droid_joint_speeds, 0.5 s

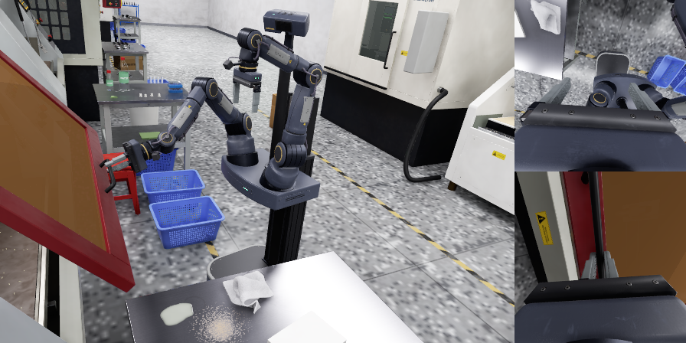R joints -33 59 -13 71 -125 30 41, 756 28 1074, 97 4 -25, 26 -5 97, 14. L joints 75 -20 76 71 0 114 1, 318 202 1312, 0 0 -100, 0 -100 0, 110. Torso joints 524. Camera 1095 1296 1686, -56 -71 -43, -81 58 9

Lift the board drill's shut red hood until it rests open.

[-0.34, -0.50, -0.01, 0.41, 0.37, 0.18, -0.36, 1.00, 0.01, 0.00, 0.01, 0.00, 0.00, 0.00, 0.00, 0.00, 0.000]
